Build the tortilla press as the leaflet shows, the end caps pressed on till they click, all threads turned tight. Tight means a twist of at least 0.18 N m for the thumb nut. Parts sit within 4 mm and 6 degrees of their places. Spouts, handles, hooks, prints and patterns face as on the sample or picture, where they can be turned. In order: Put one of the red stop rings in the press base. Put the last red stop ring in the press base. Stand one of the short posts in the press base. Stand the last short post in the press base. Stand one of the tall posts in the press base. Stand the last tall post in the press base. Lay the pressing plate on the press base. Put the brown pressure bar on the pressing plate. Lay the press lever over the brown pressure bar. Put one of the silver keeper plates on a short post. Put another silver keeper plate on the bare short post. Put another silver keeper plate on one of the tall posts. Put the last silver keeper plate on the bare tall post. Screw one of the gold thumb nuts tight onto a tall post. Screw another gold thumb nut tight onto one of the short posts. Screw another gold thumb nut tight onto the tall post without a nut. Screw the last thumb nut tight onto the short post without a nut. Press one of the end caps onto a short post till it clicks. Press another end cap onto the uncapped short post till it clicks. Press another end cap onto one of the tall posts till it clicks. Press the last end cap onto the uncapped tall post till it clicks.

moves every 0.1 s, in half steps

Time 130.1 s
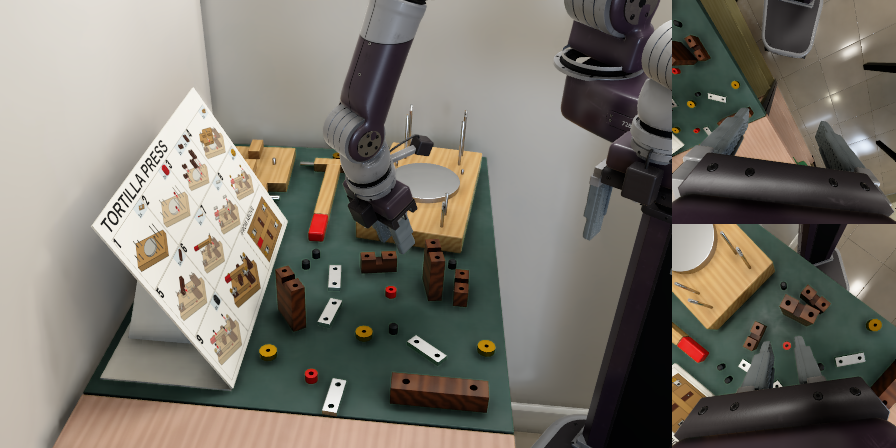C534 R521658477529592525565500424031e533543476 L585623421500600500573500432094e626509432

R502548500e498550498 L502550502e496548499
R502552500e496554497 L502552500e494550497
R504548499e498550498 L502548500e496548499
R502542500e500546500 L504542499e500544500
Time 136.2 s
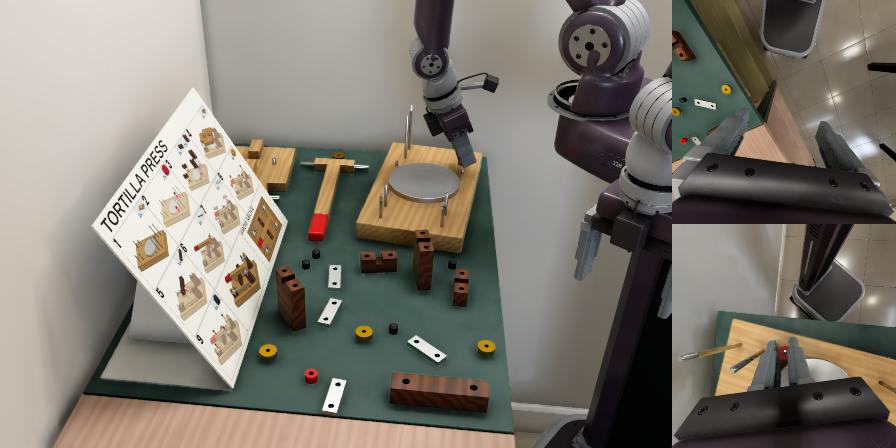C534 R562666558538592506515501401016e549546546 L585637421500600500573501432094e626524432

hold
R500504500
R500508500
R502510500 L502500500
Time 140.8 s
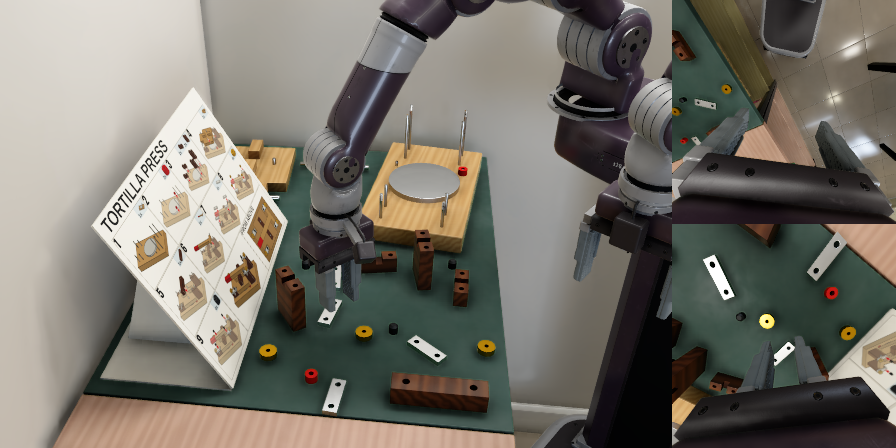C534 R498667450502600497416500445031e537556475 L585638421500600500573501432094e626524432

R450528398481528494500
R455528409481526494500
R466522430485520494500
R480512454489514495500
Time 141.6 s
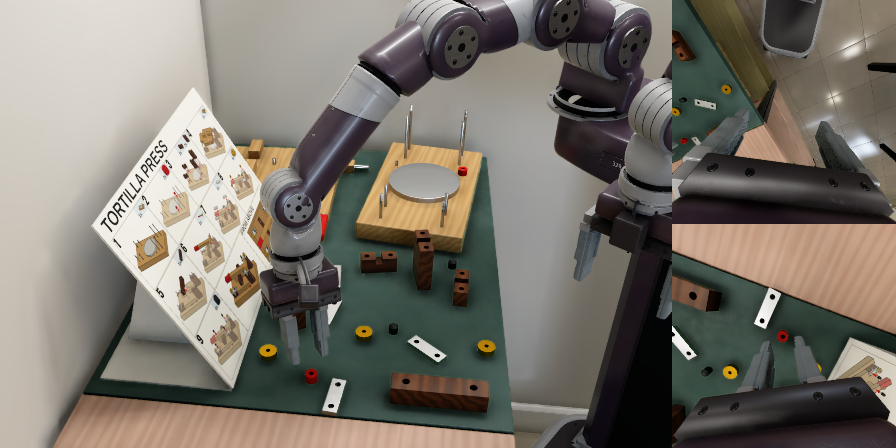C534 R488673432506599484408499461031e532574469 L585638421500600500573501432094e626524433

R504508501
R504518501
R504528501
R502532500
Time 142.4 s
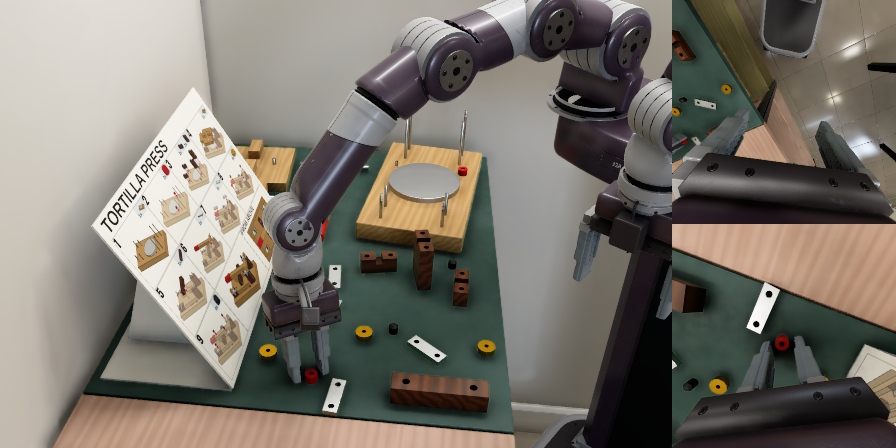C534 R488682432506598484408499461031e531581469 L585638421500600501573501432094e626524432

hold
hold
R502498500500500500469
hold
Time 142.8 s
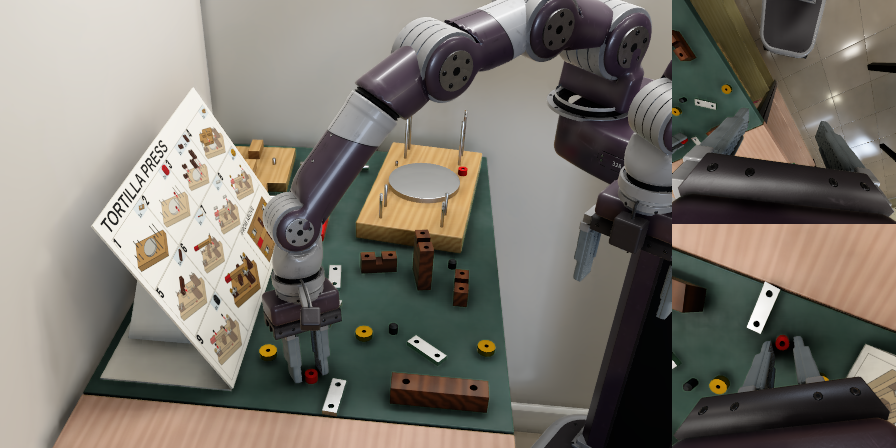C534 R488682432506598484408499461016e531581469 L585638421500600501573501432094e626524432

hold
hold
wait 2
R504482501
R505462507
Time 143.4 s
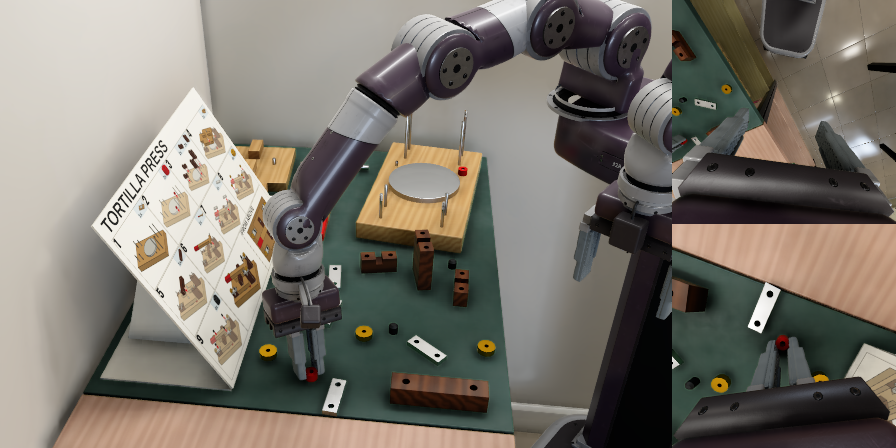C534 R488680432506598484408499461016e531580469 L585638421500600501573501432094e626524432

R509438525502496502500
R515422548504490503500
R522422574504486503500
R527432593506484503500
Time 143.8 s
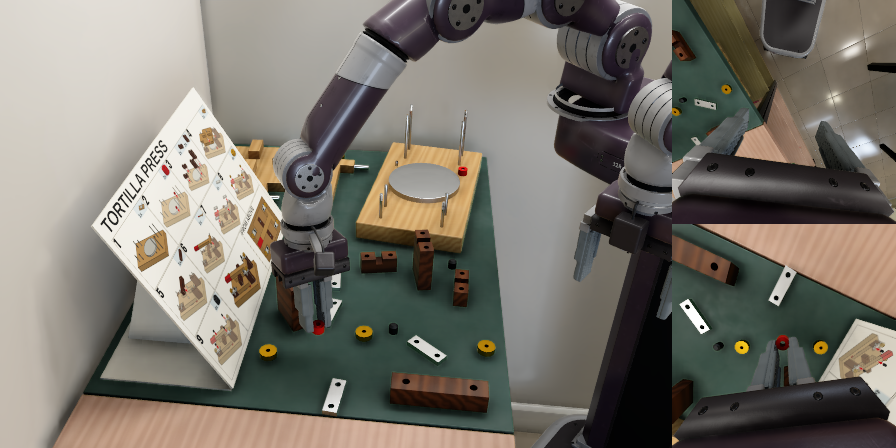C534 R491666444504599486411497454016e533564474 L585638421500600501573501432094e626524433

R530448605508480503500
R531462611508478503500
R534474615508478501500
R534484615508478501500
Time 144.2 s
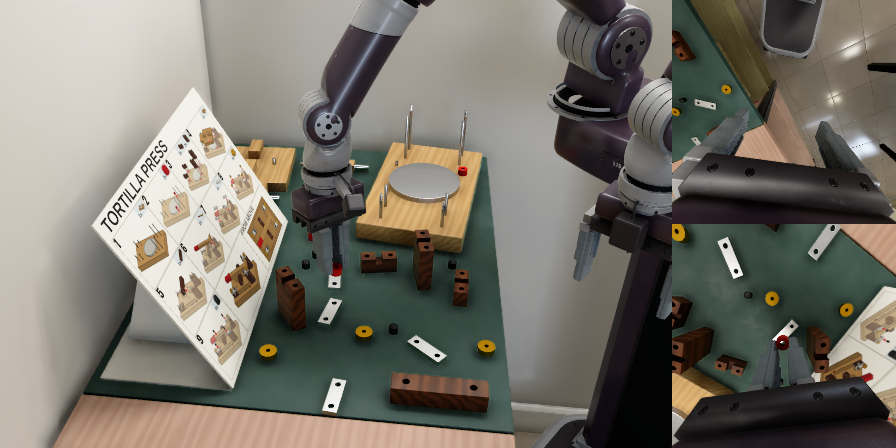C534 R497659466504600491419498442016e537550485 L585638421500600501573501432094e626524432

R534490617508478501500
R534492617508478499500
R534492618506478497500e502472560 Le502500500
R534492617504478497500
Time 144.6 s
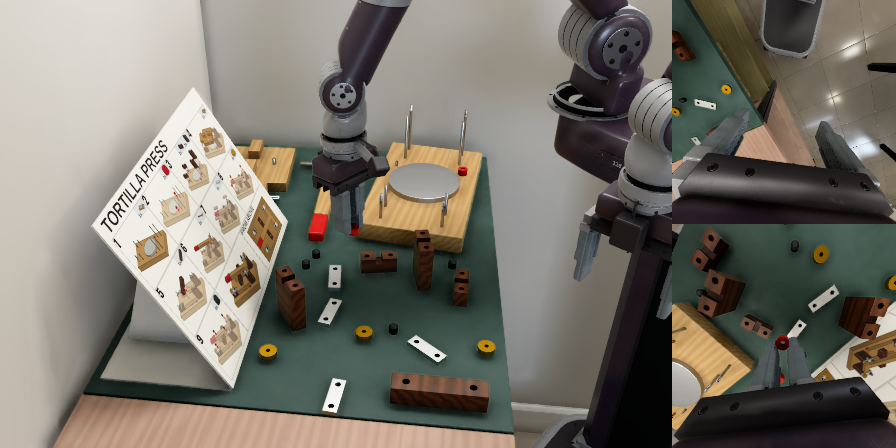C534 R504657490505600495429500430016e539543497 L585638421500600501573501432094e626524432

R534492618504476497500
R536492618504476497500
R536492614502478498500
R536492614501478496500
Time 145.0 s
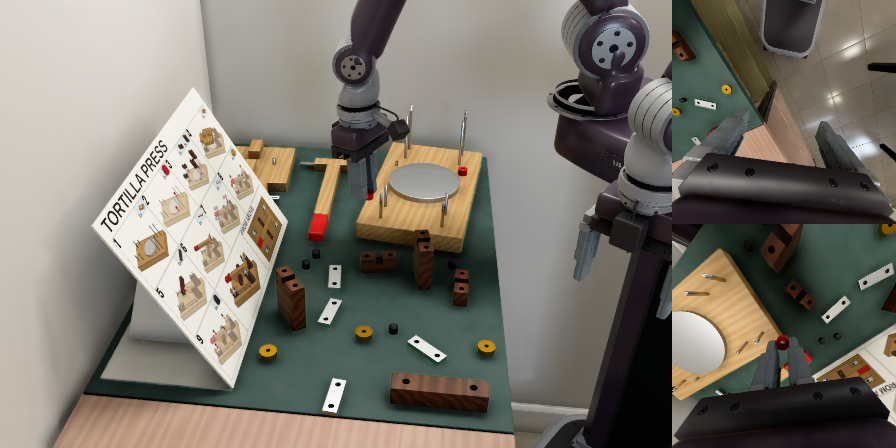C534 R511656514507600497442501419016e541539511 L585638421500600501573501432094e626525432

R536492616499478496500
R534492615499478496500
R534492617499478496500
R536492614499478494500
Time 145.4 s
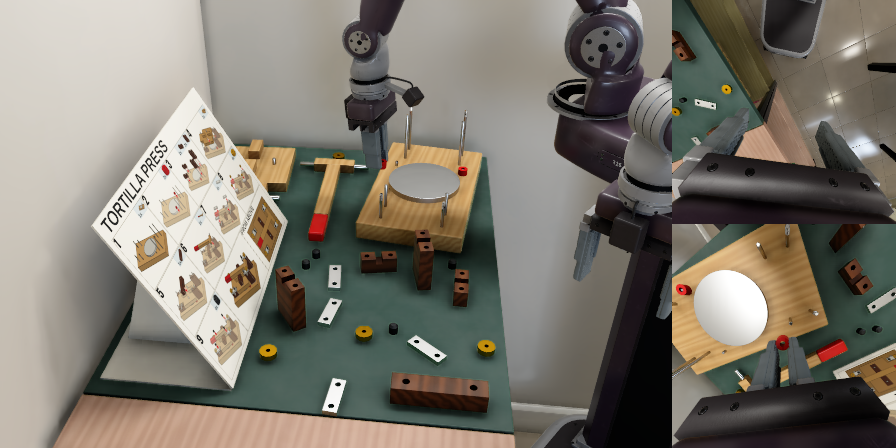C534 R517655538510599496455501411016e545538526 L585638421500600501573501432094e626525432

R536492616497478494500
R536494616497478494500
R533498611497478494500
R529508597497482494500
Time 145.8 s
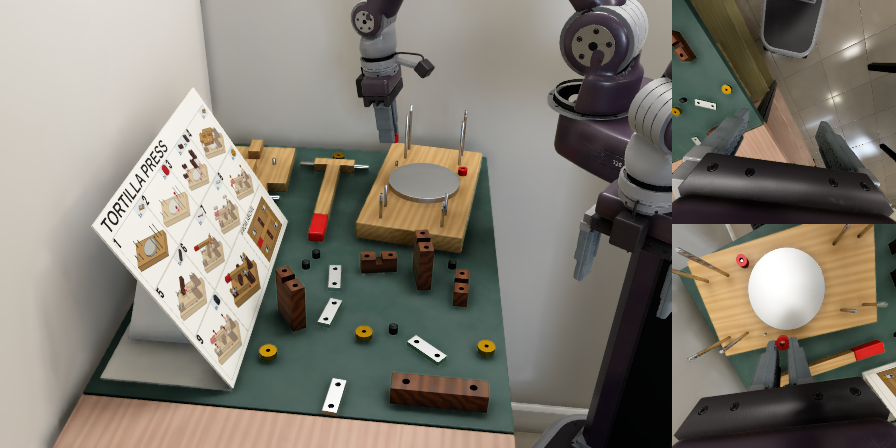C534 R524654558514599495467500405016e548540540 L585637421500600501573501432094e626525432

R521538566499488496500
R512566533502492498500
R506566511502496500500
R503548504
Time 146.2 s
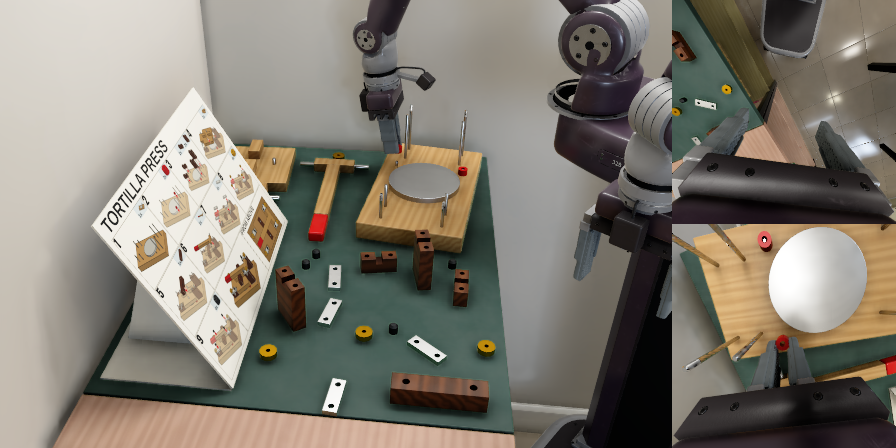C534 R526666567517598495473500404016e546550548 L585637421500600500573501432094e626524432

R502524502
R502506500
hold
hold
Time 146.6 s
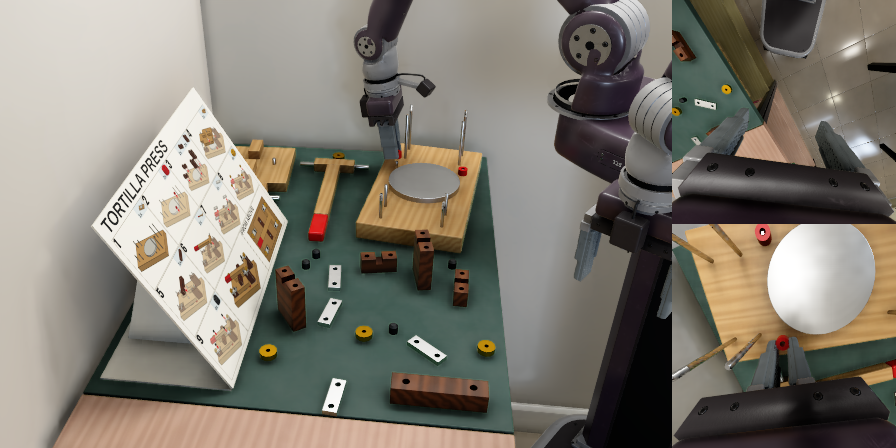C534 R526668567516599496473500404016e545552548 L585637421500600500573501432094e626524432

hold
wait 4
R502502498
R500506500
R502508500
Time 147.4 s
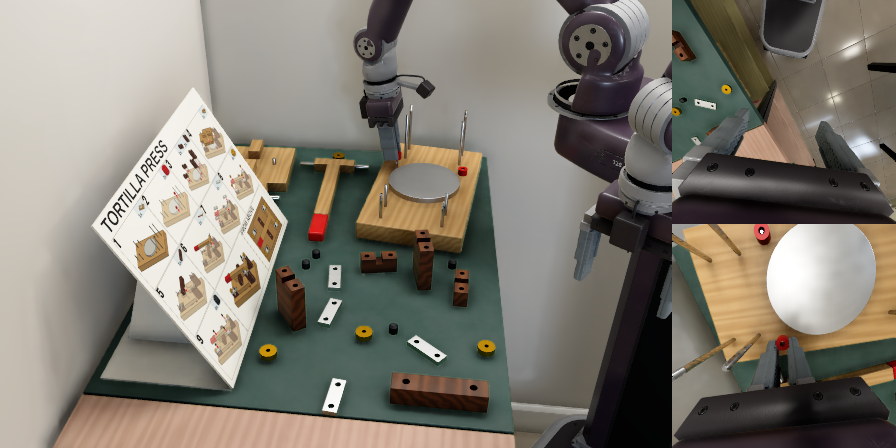C534 R526669567516599496473500404016e545553548 L585637421500600500573501432094e626525432

R502506500
R502506500
R502510500
R502512500
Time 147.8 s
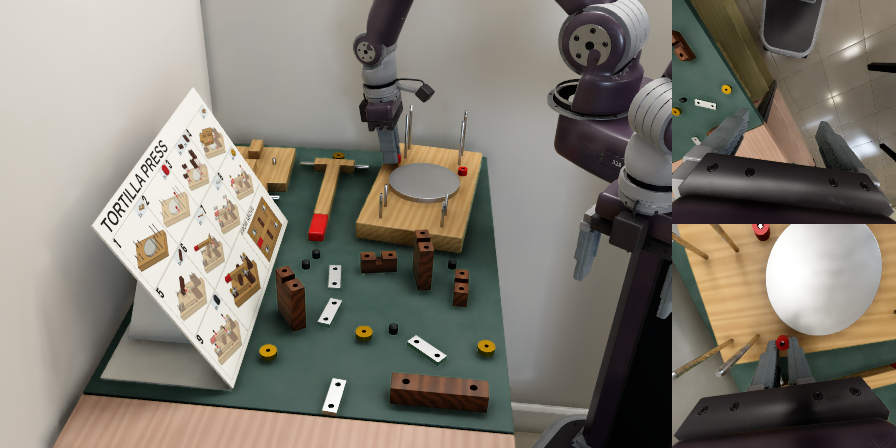C534 R526670568516599496473500404016e544554549 L585637421500600500573501432094e626524432

R502512498
R502508498
hold
R502500500
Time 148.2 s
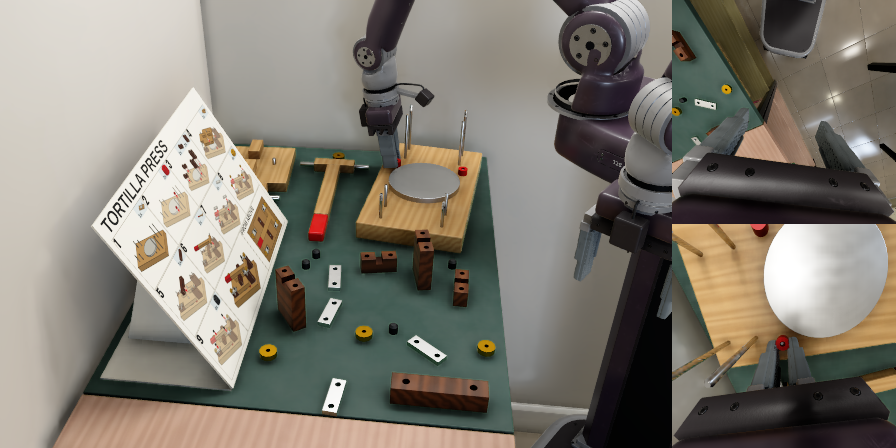C534 R526673567516599496473500404016e543556549 L585637421500600500573501432094e626524432

hold
R502500500500500500510
R502500500502500500508
hold
hold
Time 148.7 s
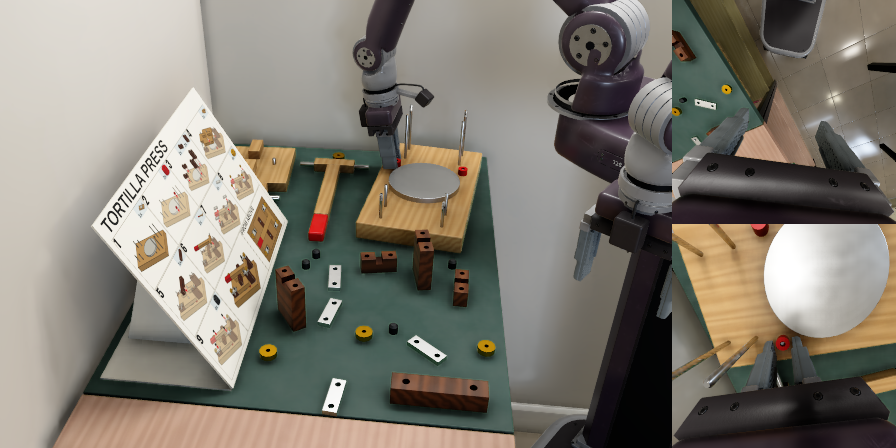C534 R526673567517599496473501404024e543556549 L585637421500600500573501432094e626525432

hold
hold
R502484500
R502466500
R502438500
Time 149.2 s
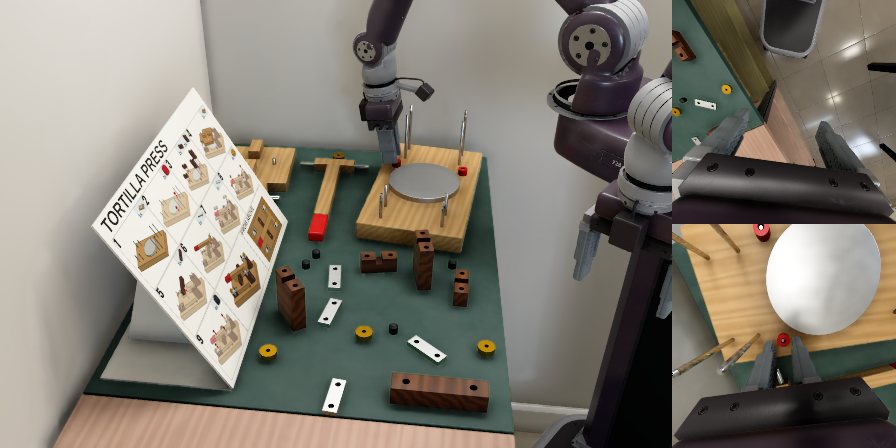C534 R526668567516599496473501404024e544553548 L585637421500600500573500432094e626525432

R502414498
R502396498
R501396492
R498418470500496502500
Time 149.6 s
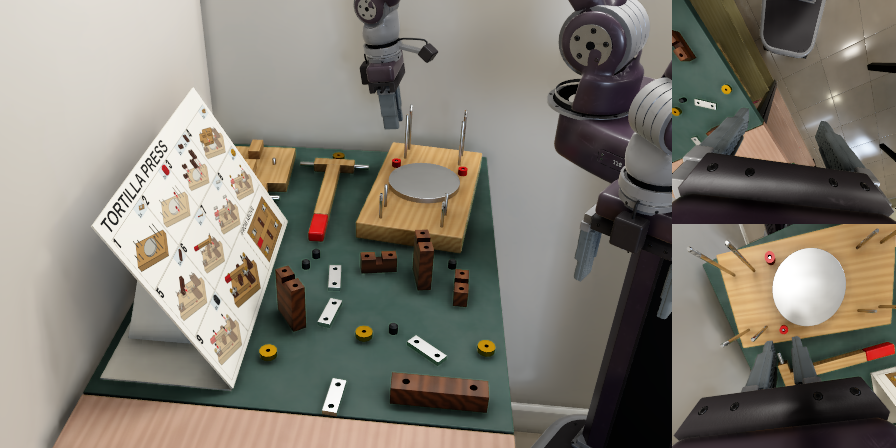C534 R526648566516599497473501404024e551539543 L585637421500600500573500432094e626525432

R494448442502492502511
R491486416503488504500
R487514401501486506500
R488528393501486508500
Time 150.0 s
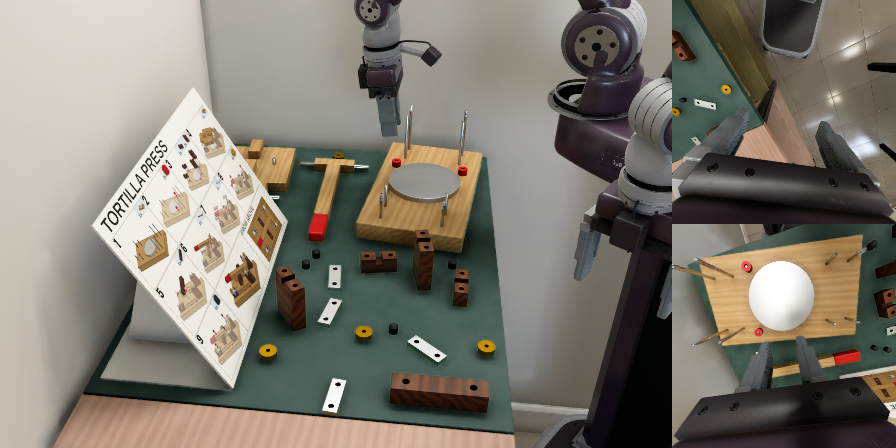C534 R523647549512599500482502402035e552533533 L585637421500600500573500432094e626525432

R487530391499486508500
R487528391499486508500
R488530393499486508500
R488532393497486508500
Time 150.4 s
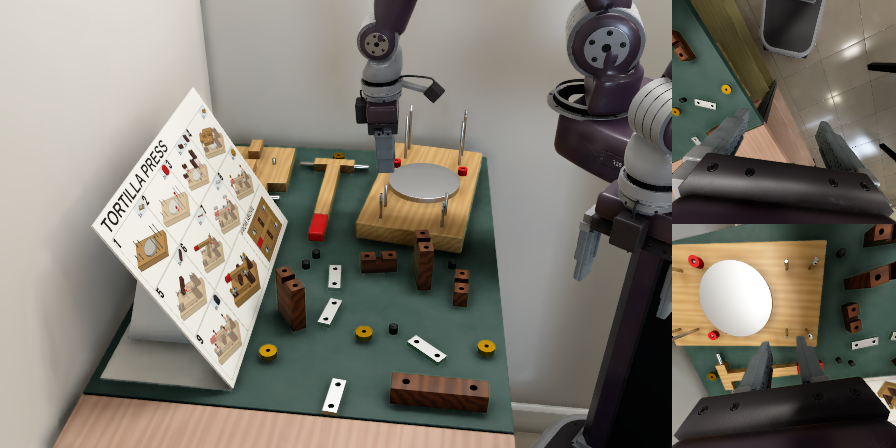C534 R520653527507600502492503400035e548534520 L585637421500600500573500432094e626525432

R490536394497486508500
R488540397497486508500
R488546399497486506500
R489548405497488506500
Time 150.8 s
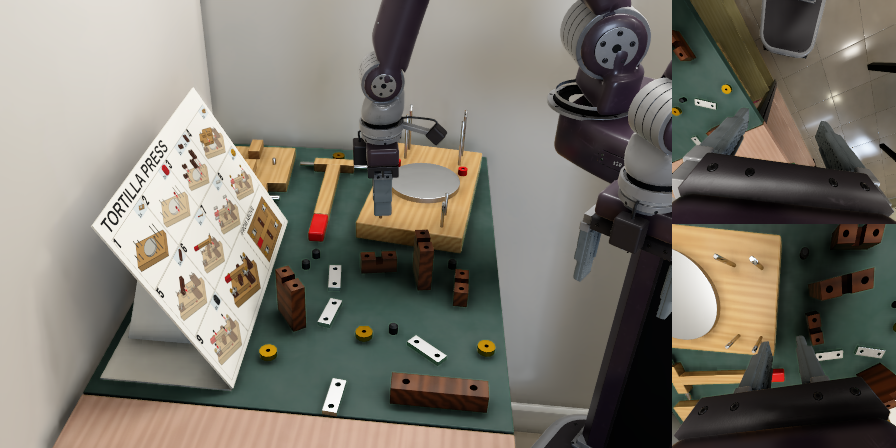C534 R517662506503600501501501400035e543540508 L585638421500600500573500432094e626525432

R492548414497488506500
R495538436497490506500
R498524458
R499510480
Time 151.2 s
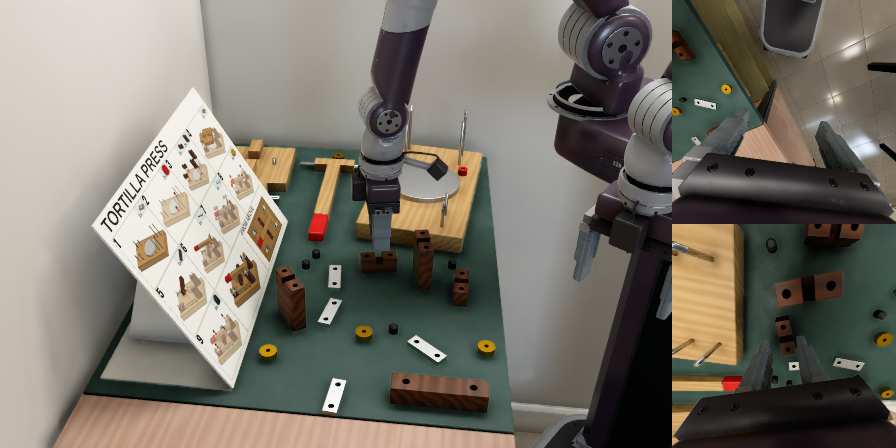C534 R515669494499600501507501400035e539546498 L585638421500600500573501432094e626524432

R501502494
hold
hold
R502510500
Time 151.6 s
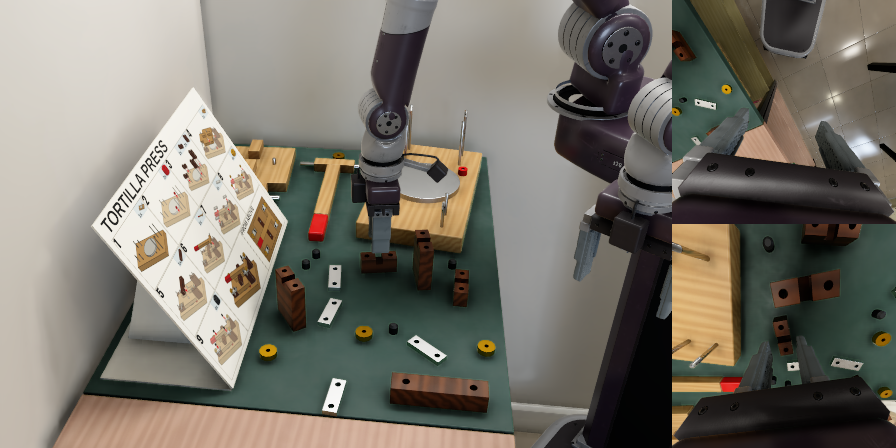C534 R515670494499600500507500400035e539547498 L585638421500600500573501432094e626524432

R504524499
R504536501
R502542502
R504538501
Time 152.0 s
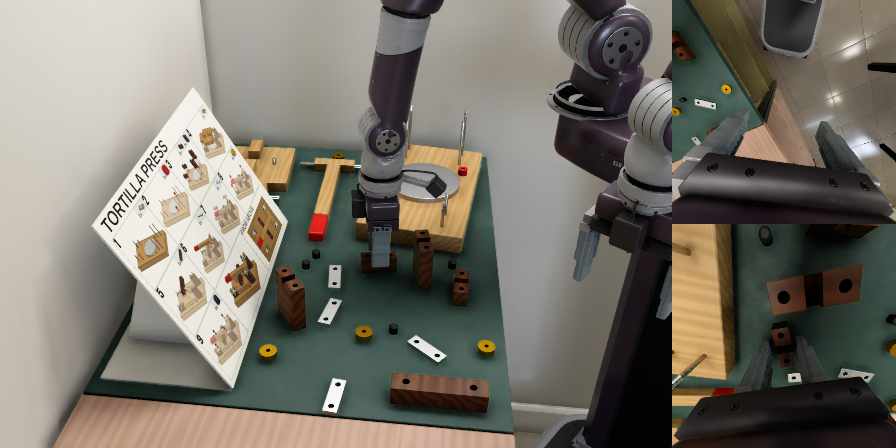C534 R515678494499600500507500400035e536553497 L585638421500600501573501432094e626525432

R504528499
R504514499
R502504500
hold
R502498500500498500465
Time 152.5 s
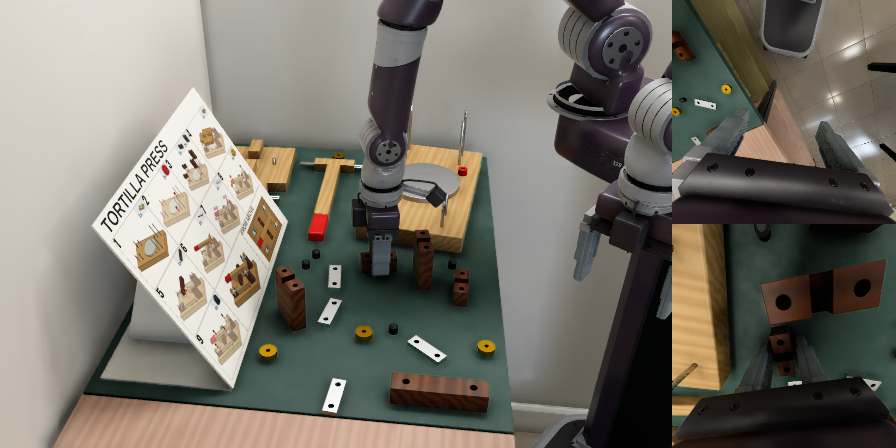C534 R516681494499600500507500400035e534557497 L585638421500600501573501432094e626524432

hold
hold
hold
hold
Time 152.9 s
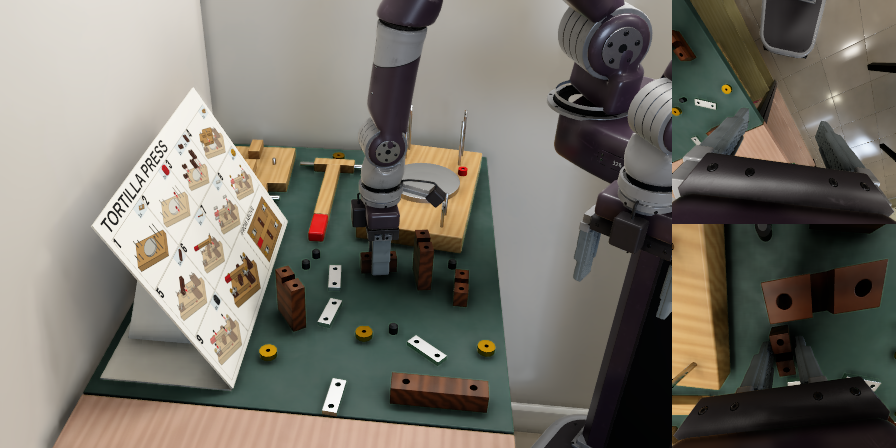C534 R515681494499600500508500400021e534557497 L585638421500600501573501432094e626524432

hold
hold
hold
R502482502
R506464503500494500500
